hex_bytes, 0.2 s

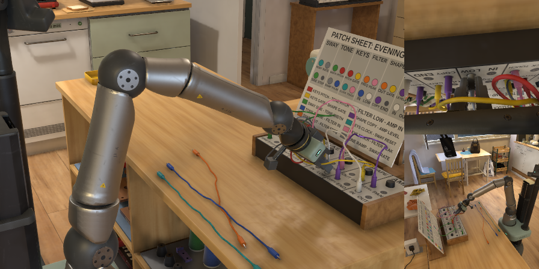R 305 596 1218, 62 70 34, -48 0 88, 10. Base. Camera 677, 0 39 92, 100 0 0

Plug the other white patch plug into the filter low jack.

7DC8017DB8007FF802C51800800800
